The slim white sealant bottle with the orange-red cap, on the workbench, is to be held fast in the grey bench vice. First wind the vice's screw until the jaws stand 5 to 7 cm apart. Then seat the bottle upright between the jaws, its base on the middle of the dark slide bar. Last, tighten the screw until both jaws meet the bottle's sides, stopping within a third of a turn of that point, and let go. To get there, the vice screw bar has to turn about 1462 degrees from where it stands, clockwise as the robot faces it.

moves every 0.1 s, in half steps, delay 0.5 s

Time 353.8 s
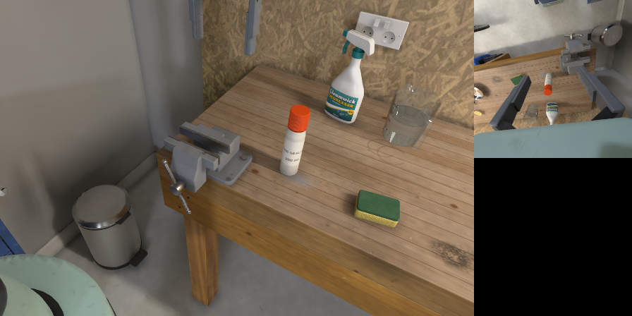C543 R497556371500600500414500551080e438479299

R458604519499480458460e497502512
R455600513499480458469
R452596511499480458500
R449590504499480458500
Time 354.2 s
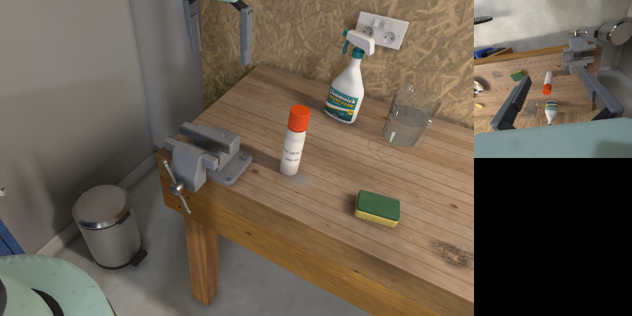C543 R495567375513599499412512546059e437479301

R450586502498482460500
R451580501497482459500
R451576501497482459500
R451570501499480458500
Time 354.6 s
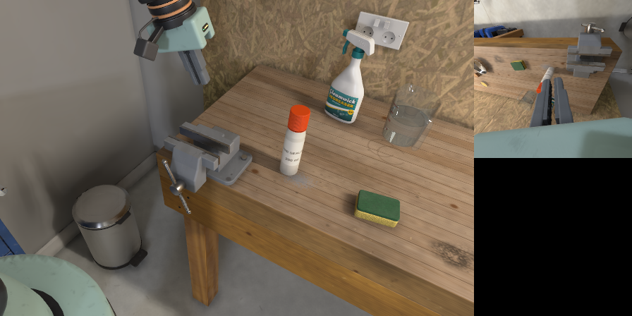C543 R488586378538592501413535535000e436479304

R454566500499480458500
R458562501499480458500
R459560503499480458500
R462558506499480458500
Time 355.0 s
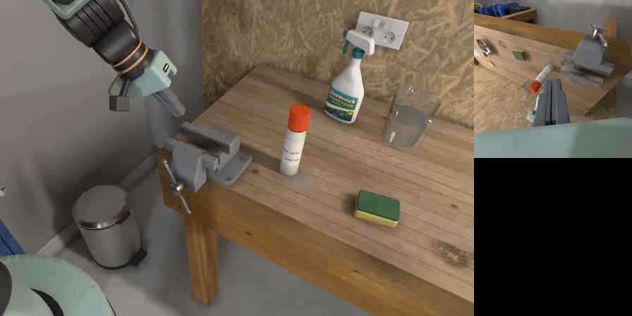C543 R479602378560580505422557524000e437482316

R463556504499480458500
R469554506499482458500
R473554508498482460500
R479556510498482460500
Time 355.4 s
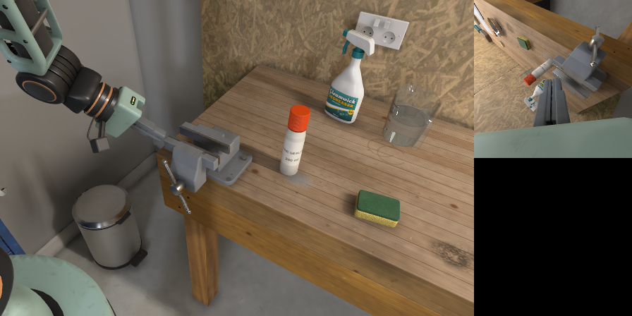C543 R470614378577562513437576514000e435491338

R483558510497480459500
R489560512498480457500
R494562513498480457500
R500562514499482463500
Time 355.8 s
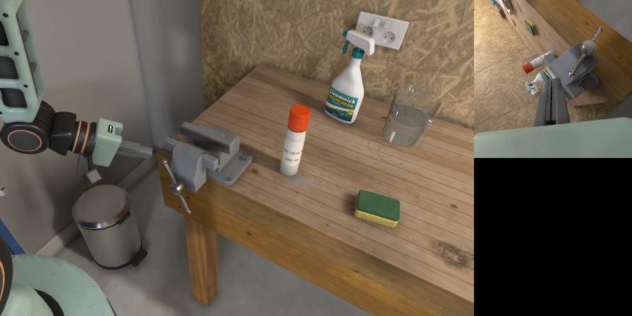C543 R464624379589540522457590507000e426510361

R503558514498486467500
R503540509499490480500
R502522504500494490500
hold
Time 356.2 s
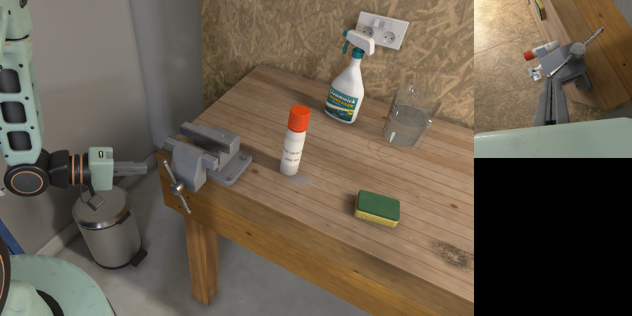C543 R461636382593514534484599502000e414535377

hold
hold
R517498521
R536494539
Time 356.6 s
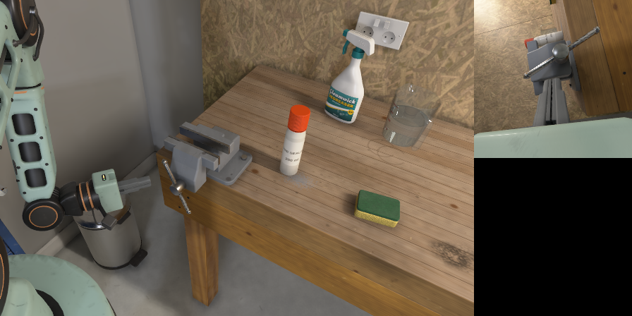C543 R462644384591500541499600500000e408553383

R543482539
R542466519
R555450487
R578444461e551454489
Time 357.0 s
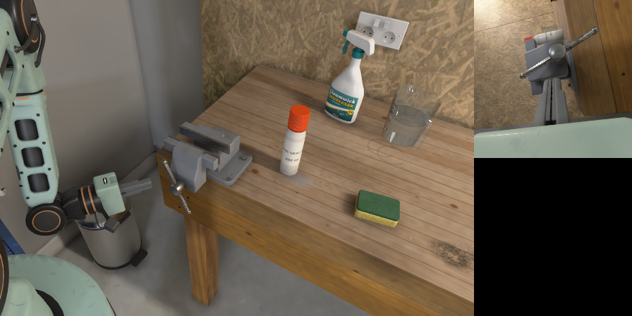C543 R462645384591500541500600500000e408553383

R597472443e562490501
R605508431e565538515
R589558437e556590528
R564596452e546626532
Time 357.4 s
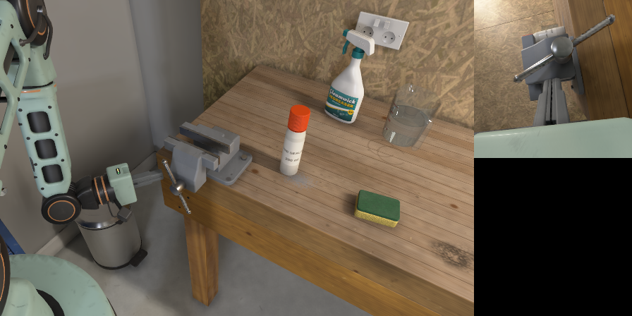C543 R469641390591500541499600500000e414547382

R517616482498500499500
R474616509
R435594535
R406558552
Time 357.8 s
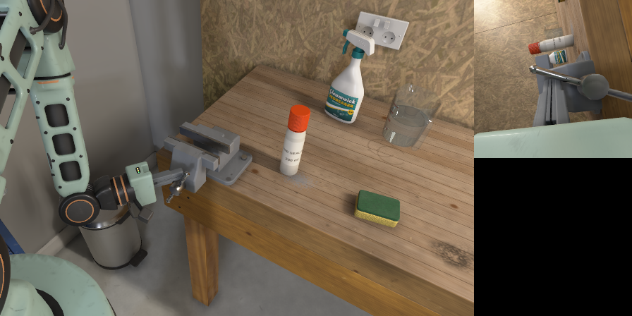C543 R485638381591500542499600501000e424550383

R395504561
R400458558
R425414546
R459386525e488376475
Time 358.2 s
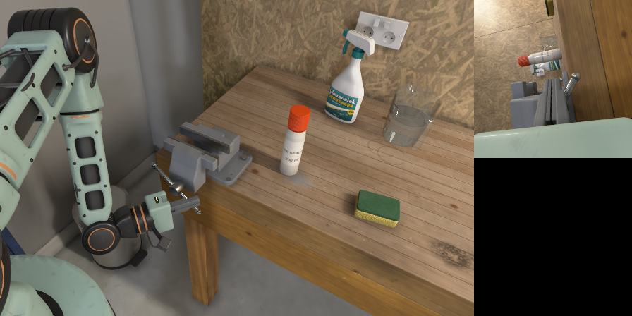C543 R487657379591500541500600500000e424570387

R509380494
R549390468
R582430444
R598478434
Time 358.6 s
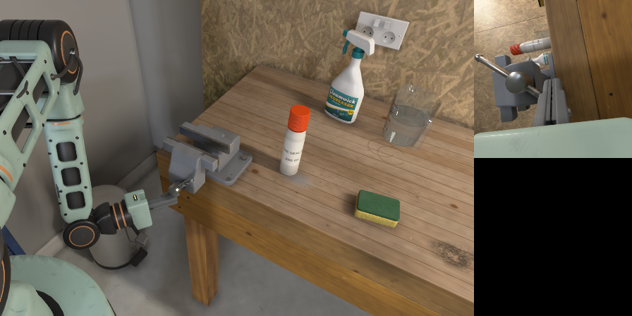C543 R471656387591500541500600500000e415562386

R597532436
R582572440
R545606463
R503620492e489630524
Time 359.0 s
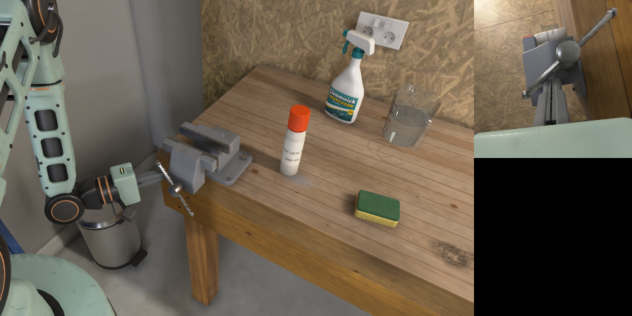C543 R475637386591501542499600500000e419544381

R454610522e440606513
R422582543e425566504
R398532556
R395486561
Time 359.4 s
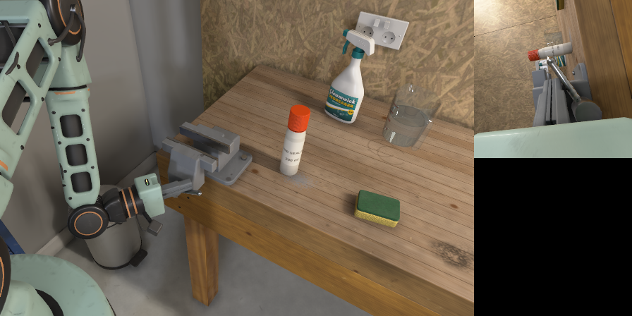C543 R489644377591500542500600500000e428559386

R411436553
R434400540
R479382513
R526384484
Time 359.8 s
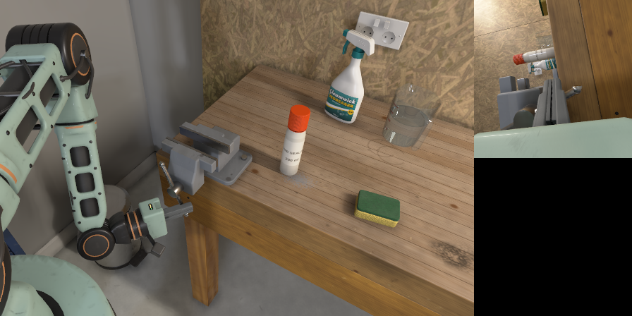C543 R479661381591500541500600500000e417572387

R567408456
R592446440
R600502432
R593546435e566582528
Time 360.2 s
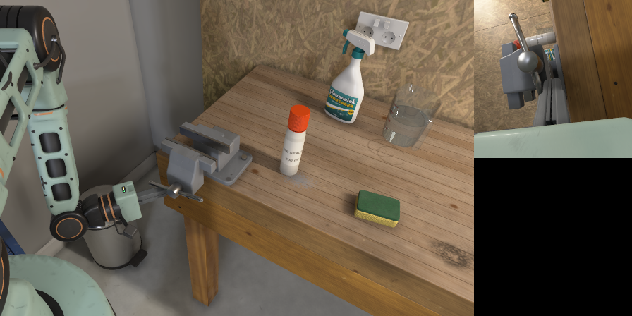C543 R467647388591501541499600500000e411555384

R565590450e551624532
R531616473
R481618506
R444604529
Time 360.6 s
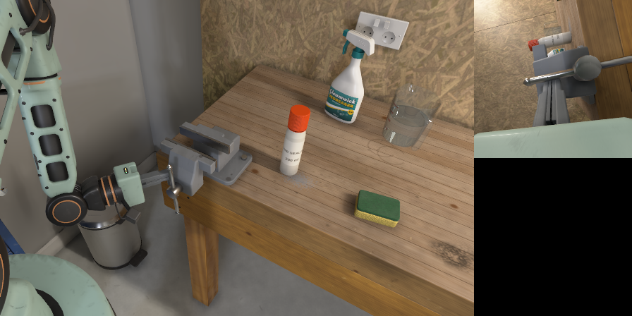C543 R480636381591501542499600500000e419546382

R410562550
R395518561
R399464559
R416424552
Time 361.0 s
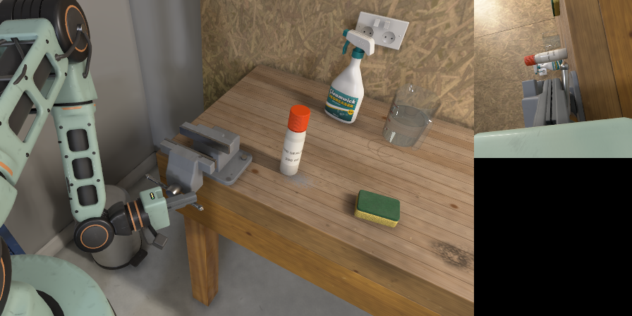C543 R488651375591500541500600500000e425567387

R454392529e484378477
R497380501e509376472
R545392470e531398475
R577420448e547434484
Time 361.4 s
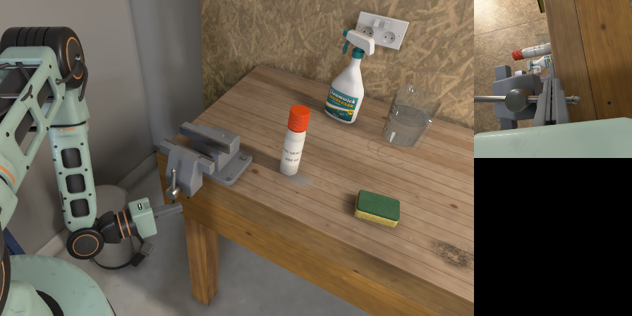C543 R472659383591500541500600500000e415569386

R597474436
R600516432
R582544440
R557554456
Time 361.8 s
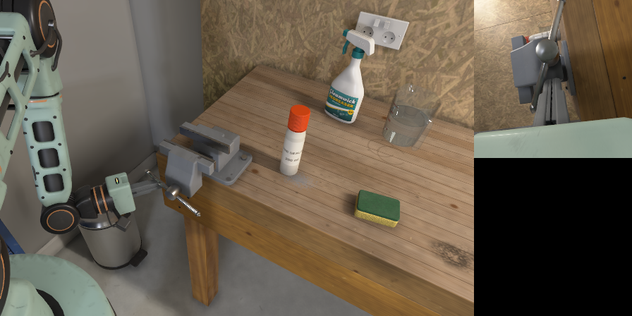C543 R469640386591501542499600500000e415548382

R526542479
hold
hold
hold
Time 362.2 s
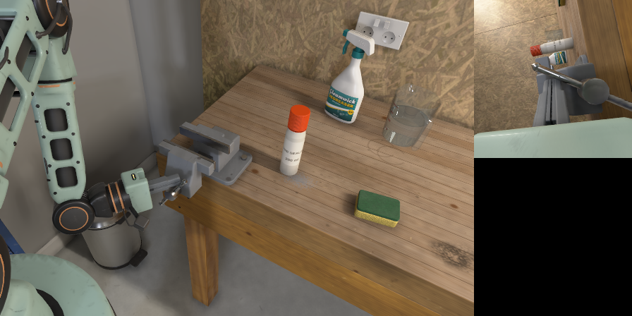C543 R485639375591500542500600500000e425551384

hold
R480492494e467494499
R461480490499500502500e438480494
R450464502497500508500e439440483
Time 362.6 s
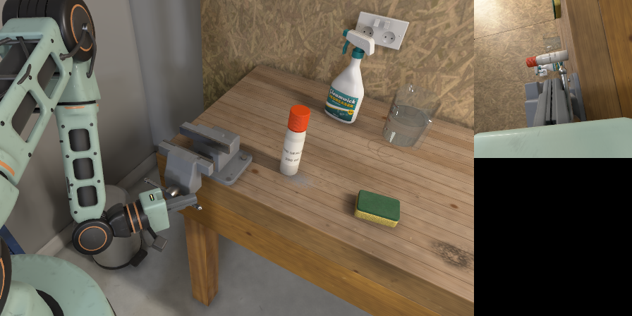C543 R489644373591500541500600500000e427558386

R453454519493500517500
R457440538489500526500
R456430550486500531500
R458422558485500533500
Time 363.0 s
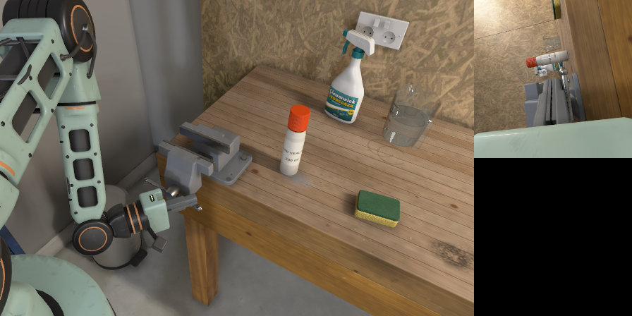C543 R486643372591500542500600500000e423557385

R465418561485500533500
R475416568485500533500
R482414572484500535500
R494412576484500538500
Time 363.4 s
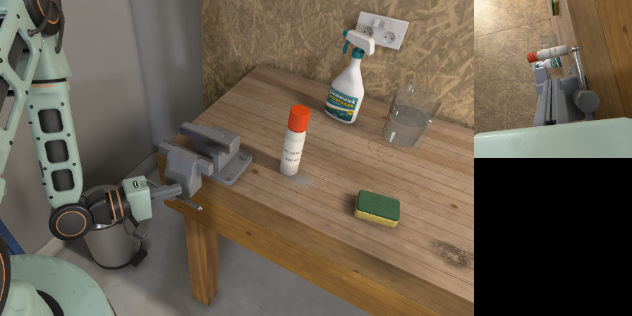C543 R478635376590513541488599495000e419533376

R506412577484500538500
R519414578484498538500
R531418579482498536500
R546424578482498536500
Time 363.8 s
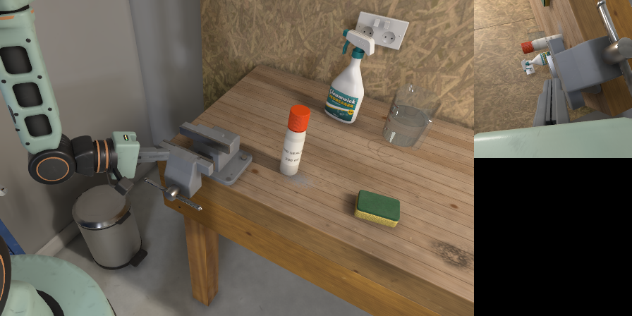C543 R472621388586535538468594486000e424503353

R560430572484498538540
R574442565484498538540
R587452557483498539540
R599470543483498539540
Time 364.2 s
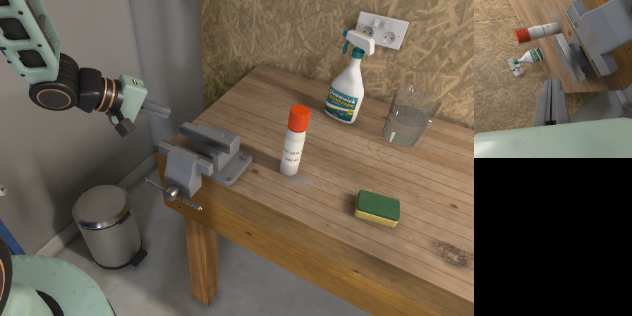C543 R475603404573560532445580475000e430488332

R607486527482498541540
R610506510482498541540
R612522496482498541540
R611534484482500541526
